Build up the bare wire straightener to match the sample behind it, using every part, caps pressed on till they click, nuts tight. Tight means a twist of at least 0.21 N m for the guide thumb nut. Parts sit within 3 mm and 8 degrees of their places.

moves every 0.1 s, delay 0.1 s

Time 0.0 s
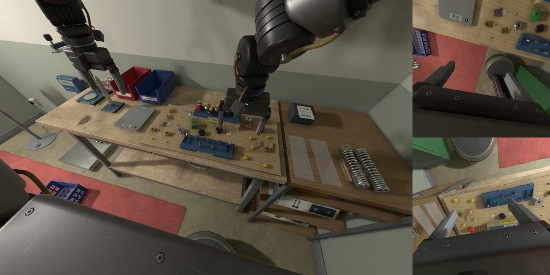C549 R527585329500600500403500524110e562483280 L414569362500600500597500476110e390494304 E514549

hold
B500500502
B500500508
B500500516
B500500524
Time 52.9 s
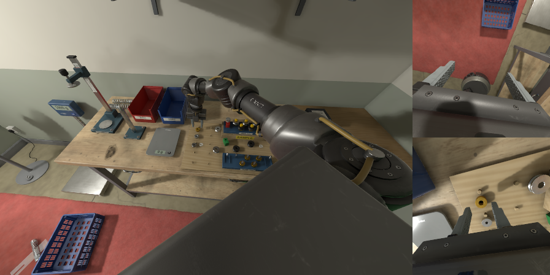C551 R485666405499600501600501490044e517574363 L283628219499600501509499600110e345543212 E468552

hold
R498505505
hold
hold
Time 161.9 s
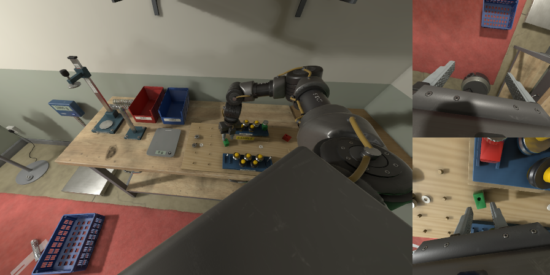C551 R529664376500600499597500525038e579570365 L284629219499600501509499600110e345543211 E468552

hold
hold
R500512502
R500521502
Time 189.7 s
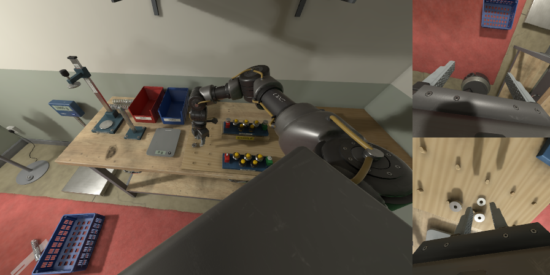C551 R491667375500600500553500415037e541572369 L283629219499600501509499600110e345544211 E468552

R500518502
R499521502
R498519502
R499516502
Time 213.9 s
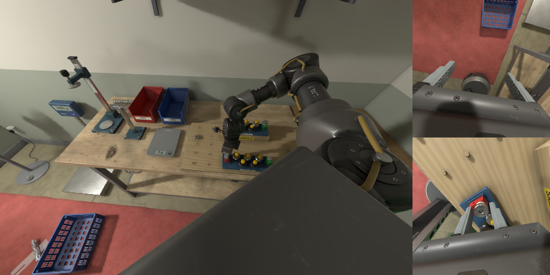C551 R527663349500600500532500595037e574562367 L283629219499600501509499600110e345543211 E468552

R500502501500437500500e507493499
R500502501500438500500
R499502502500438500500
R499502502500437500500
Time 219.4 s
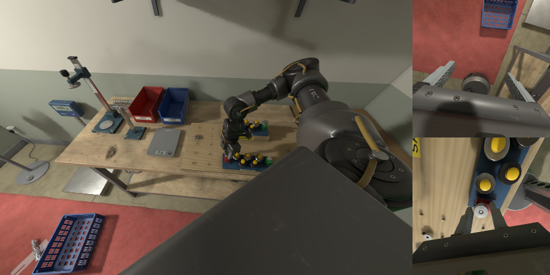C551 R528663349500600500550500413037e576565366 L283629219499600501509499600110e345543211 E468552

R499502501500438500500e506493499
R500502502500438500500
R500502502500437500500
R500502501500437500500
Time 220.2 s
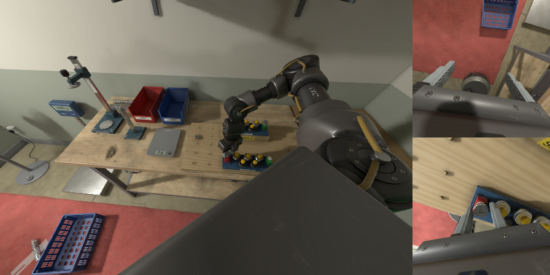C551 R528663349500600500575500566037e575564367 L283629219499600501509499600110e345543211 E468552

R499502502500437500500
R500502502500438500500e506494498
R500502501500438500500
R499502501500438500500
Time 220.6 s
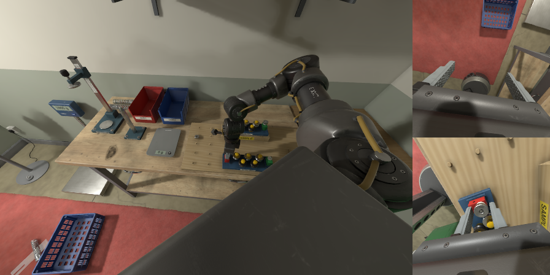C551 R528663349500600500511500599037e575564367 L283629219499600501509499600110e345543211 E468552

R499502501500437500500
R499502502500437500500e507494499
R500502502500437500500
R500502502500437500500
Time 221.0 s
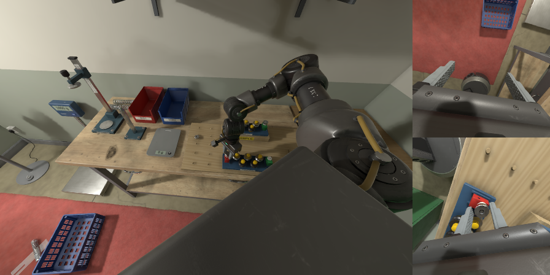C551 R528663349500600500435500576037e575563367 L283629219499600501509499600110e345543211 E468552

R500502501500442500481
R500502502500462500500
R500502502500488500500e506494498
R500502502500520499500
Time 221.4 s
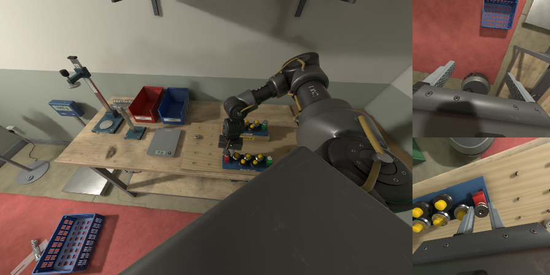C551 R527663349499600500401499511029e574562367 L283629219499600501509499600110e345543211 E468552

R500502502500544499500
R500502502500558500500
R500503502500562500500
R501503502500563500500e508497497
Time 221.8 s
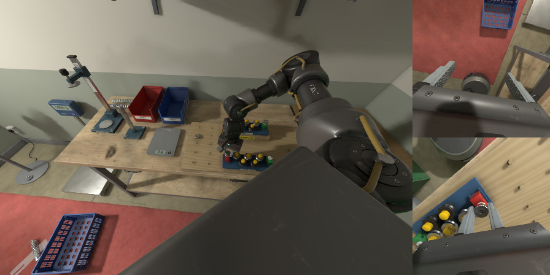C551 R527662349500600500416500554028e574561367 L283628219499600501509499600110e345542211 E468552

R501502501500562500500
R501502501500563500500
R501502501500563500500
R501502501500563500500
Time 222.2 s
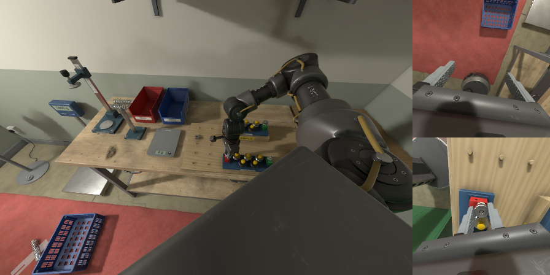C551 R527663349500600500484500599028e575563367 L283629219499600501509499600110e345543211 E468552

R501502501499562500500
R501503501499562500500e509498497
R501503501499562500500
R501502501499562499500
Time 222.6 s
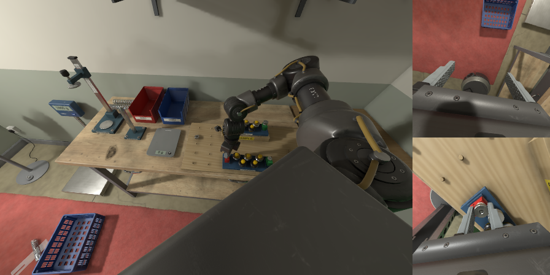C551 R527663349499600500562500578028e576564366 L283629219499600501509499600110e345543211 E468552

R501502501499563500500
R500502501500563500500e509500497
R500502501500562500500
R500502501500562500500e508497498
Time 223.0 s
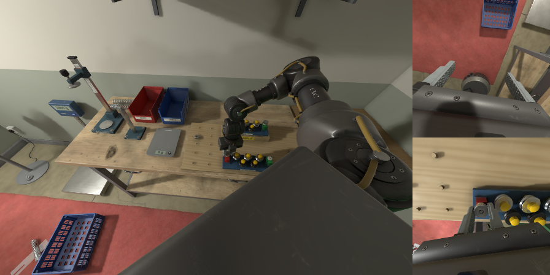C551 R528663349499600500600501507028e576565366 L283629219499600501509499600110e345543211 E468552

R500502501499563500500
R500502501499563500500
R500502501499562500500
R500502501500562500500e509497498
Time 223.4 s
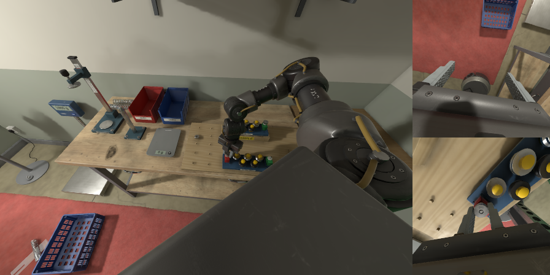C551 R528663349500600500572500431028e576565366 L283629219499600501509499600110e345543211 E468552

R500502501500562500500
R500502501500563500500
R500502501500563500500
R500502501499563500500e510499497
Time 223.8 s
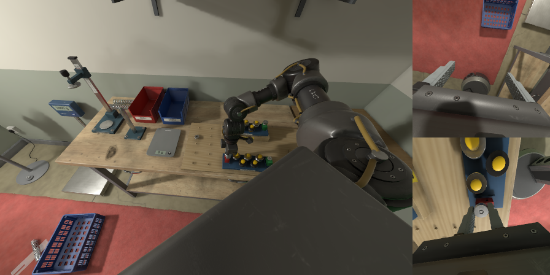C551 R528663349500600500487500401028e577567366 L283629219499600501509499600110e345543211 E468552

R500502501499562500500
R500502501499563500500
R500502501500559500500e509497498
R500502501500540500500
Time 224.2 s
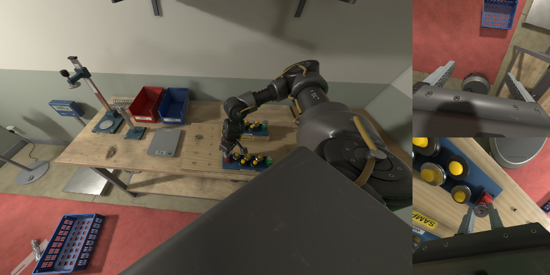C551 R528663349500600500418500443028e577567366 L283629219499600501509499600110e345543211 E468552

R500502501499518500500
hold
hold
hold
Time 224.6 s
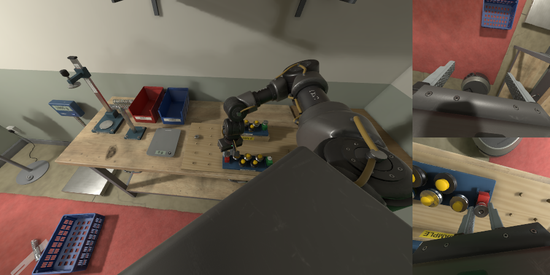C551 R528663349500600500406500466028e577567366 L283629219499600501509499600110e345543211 E468552

R500502501500477500510
R500502501500453500509
R500502501500439500500
R500502501500437500500e507494498
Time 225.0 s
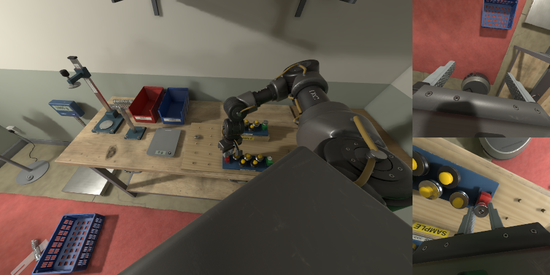C551 R528663349500600500419500442028e577567366 L283629219499600501509499600110e345543211 E468552

R499502502500437500500
R499502502500437500500
R499502502500438499500
R499502502500437499500
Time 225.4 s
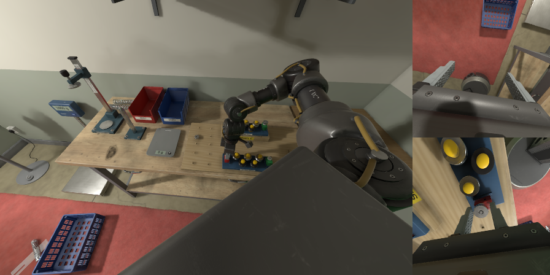C551 R528663349500600500489500401037e577566366 L283629219499600501509499600110e345543211 E468552

R499502502500437500500e507493499
R500503502500438500500
R500502502500438500500
R500502501500438500500
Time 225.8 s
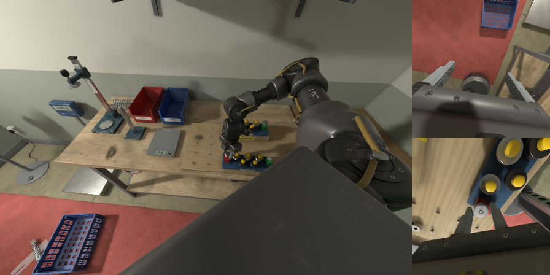C551 R527663349500600500573500432037e576565366 L283629219499600501509499600110e345543211 E468552

R500502502500437500500e507494498
R500502502500437500500
R499502502500437500500
R499502501500437500500
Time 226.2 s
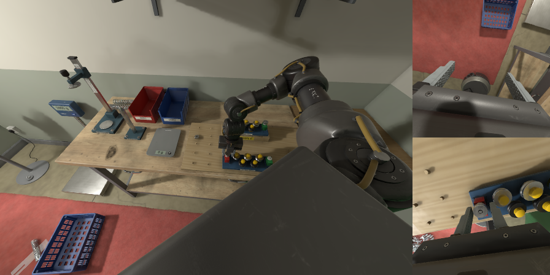C551 R528663349500600500600500509037e576564366 L283629219499600501509499600110e345543211 E468552

R500502501500437500500e507495498
R500502502500437500500
R499502502500438500500
R499502502500437500500
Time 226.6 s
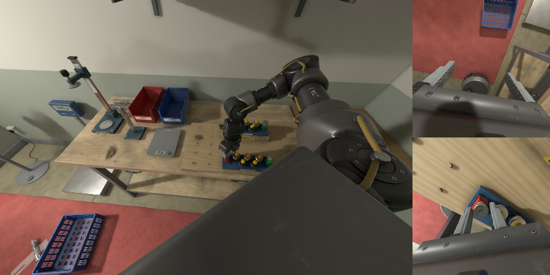C551 R528663349500600500568500573037e575564367 L283629219499600501509499600110e345543211 E468552

R499502501500437500500e506493499
R500502501500437500500
R500502502500437500500
R500502502500438500500
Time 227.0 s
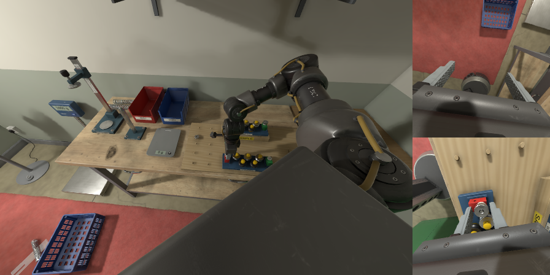C551 R528664349500600500481500598037e575563367 L283629219499600501509499600110e345543211 E468552

R499502502500437500500
R499502501500438500500e505493499
R499502502500437500500
R499502502500441500481
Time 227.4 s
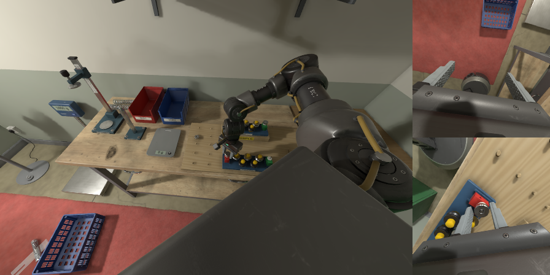C551 R528663349500600500421500561037e574563367 L283629219498600501509499600110e345543211 E468552

R500502502500461500500
R500502501500488499500
R500502502500519499500
R500502502500542500500
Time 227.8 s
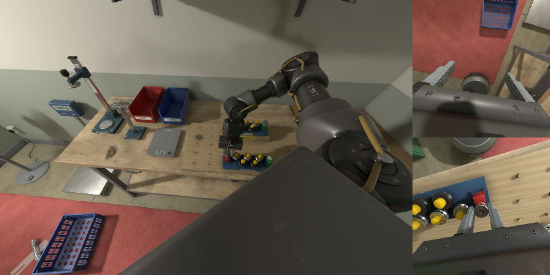C551 R527663349500600500401500514029e574562367 L283629219499600501509499600110e345543211 E468552

R500502502500556500500e510499497
R500502501500561500500
R500502501500561500500
R500502501500561500500e511498498
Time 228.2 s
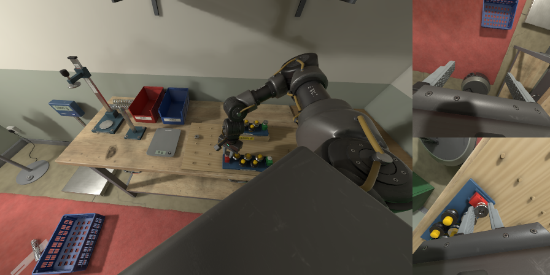C551 R527663349500600500435500576029e574563367 L283629219499600501509499600110e345543211 E468552

R501502501500561500500
R501502501500561500500
R501502501500560500500e509498497
R501502501500560500500
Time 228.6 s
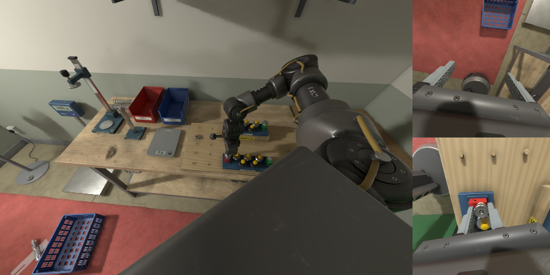C551 R527663349500600500501500600029e575564367 L283629219499600501509499600110e345543211 E468552

R501502501500561500500
R501502501499561500500
R500502501499561500500e510499497
R500502501500561500500
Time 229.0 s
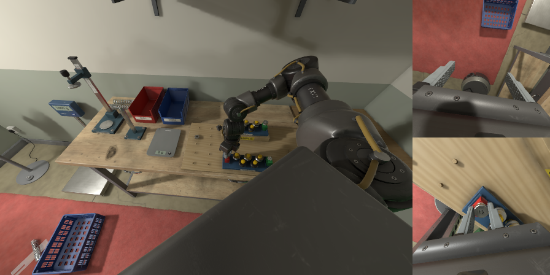C551 R528664349500600500573500569029e575565366 L283629219499600501509499600110e345543211 E468552

R500502501500560500500
R500502501500560500500e510500497
R500502501500560500500
R500502501500561500500e510497498
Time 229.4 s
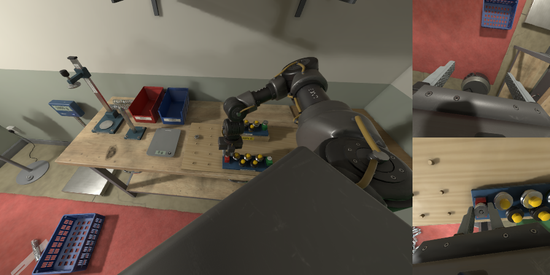C551 R527663349500600500600500495029e575565366 L283629219499600501509499600110e345543211 E468552

R500502501500561500500
R500502501500561500500
R500502501500561501500
R500502501500559501500e510499496
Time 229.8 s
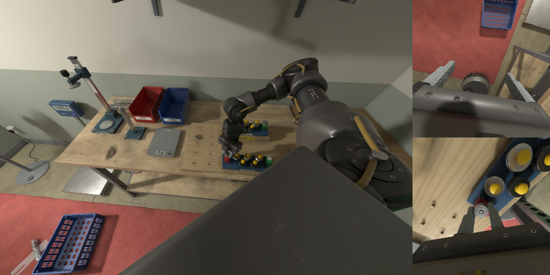C551 R528664349500600500565500424029e576566366 L283629219499600501509499600110e345543211 E468552

R500502501500552500500
R500502501500543500500
R500502501500533500500
R500502501500526500500
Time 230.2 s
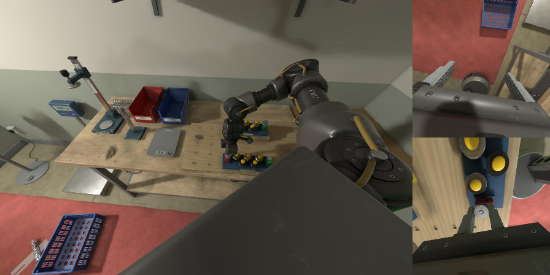C551 R528663349500600500501500400029e576566366 L283629219499600501509499600110e345543211 E468552

R500502501500522500500
R500502501500521500500
R500502501500521500500e508496498
R500502501500521500500
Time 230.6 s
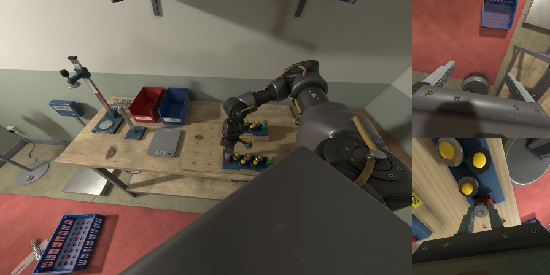C551 R528663349500600500469500405029e577567366 L283629219499600501509499600110e345543211 E468552

R500502501500521500500
R500502501500520500500
R500502501500516500500
R500502501500512500500
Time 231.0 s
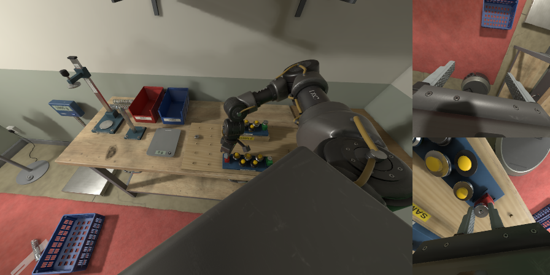C551 R528663349500600500445500417029e577567366 L283629219499600501509499600110e345543211 E468552

R500502501500509500500
R499501502500497500500
hold
hold
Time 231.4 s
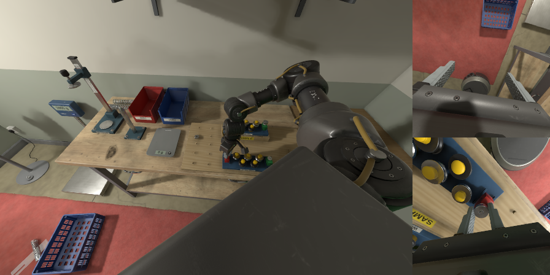C551 R528663349500600501437500423029e577567366 L283629219499600501509499600110e345543211 E468552

hold
hold
R499501502500499500512
R499500502
R497490503499499499500
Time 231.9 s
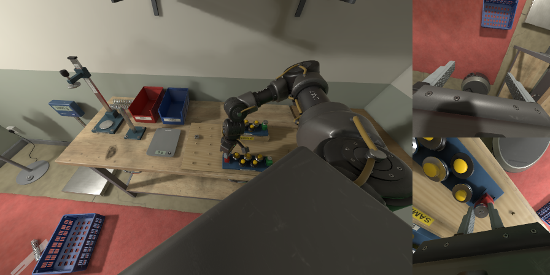C551 R527663349499600501440500420037e577567366 L283629219499600501509499600110e345543211 E468552

R494481507499497499500
R483481517500485500500
R473490526500473500503
R466499532500465500500e478491506
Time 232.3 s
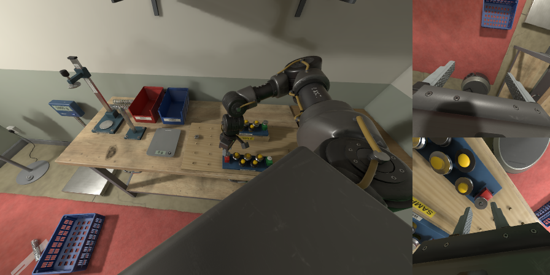C551 R525657352500600500446500416041e575563367 L283629219498600501509499600110e345543211 E468552

R464505534500463499500e475493506
R464509535500463499500e473494506
R464510534500463500500e474496504
R465510534500463500500e472496504
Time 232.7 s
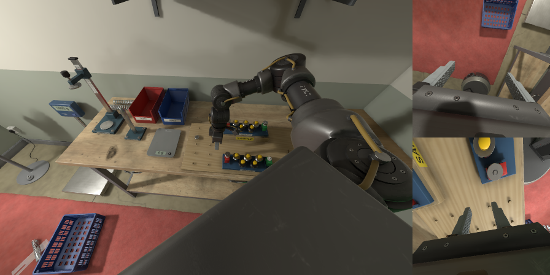C551 R512658363500600500490500401044e563563369 L283630219498600501509499600110e345544211 E468552

R464508534500462500500
R465511534501463500500
R464509534501463500500
R465511534501463500500
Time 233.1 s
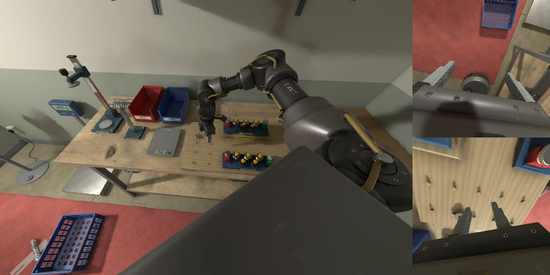C551 R497659378500600500544500410044e543562370 L283628219499600501509499600110e345542211 E468552

R466513532500464500500
R473516527500471500500e476497496
R480517520500479500500
R489513512501489500500
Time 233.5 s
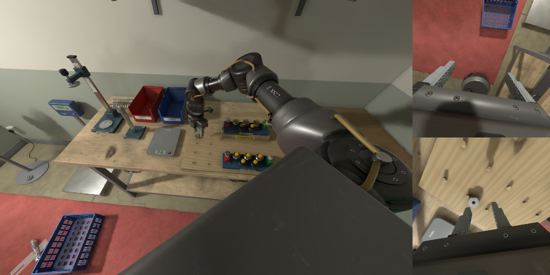C551 R486663387500600500576500435044e531564369 L283628219499600501509499600110e345542211 E468552

hold
hold
hold
hold
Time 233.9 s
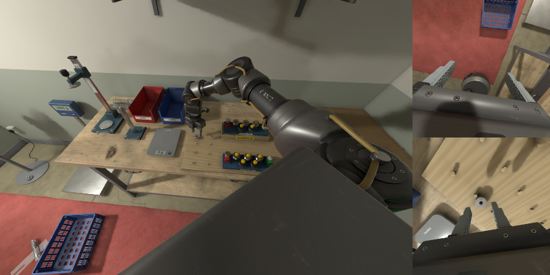C551 R484666390500600501582501443044e526566367 L283629219499600501509499600110e345543211 E468552

R499512504499500499500
R499520504
R500524503
R499520503
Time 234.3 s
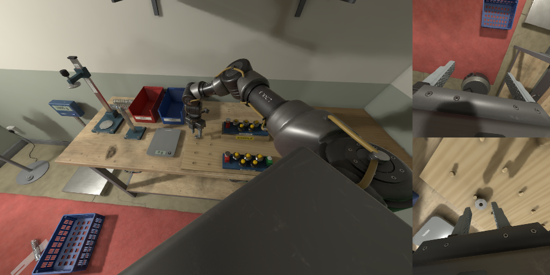C551 R484670390500600500582500443044e525570367 L283629219499600501509499600110e345543211 E468552

R499517503
R499513503
R499509503
R499506503
